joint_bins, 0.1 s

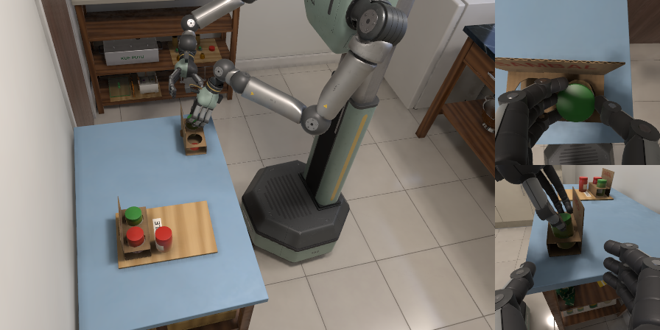R joints 22 42 -37 68 -52 32 94, 544 -180 884, 28 90 -33, 96 -26 11, 87, tips 0 -64 146, 23 41 146, 0 41 146, -23 41 147. L joints 21 7 -50 92 -7 -81 138, 547 -36 883, 45 -4 -89, -16 -99 -4, 42, tips 0 29 145, 23 -20 145, 0 -32 146, -23 -25 146. Torso joints 860. Base. Camera 858 1120 2007, -29 -59 -75, -94 34 9

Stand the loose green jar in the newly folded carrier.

128 128 128 128 128 128 128 176 128 128 128 128 128 128 128 128 128 128 128 128 128 128 128 128 128 128 128 55 128 128 128 128 128 128 128 128 128 128 128 128 128 128 128 128
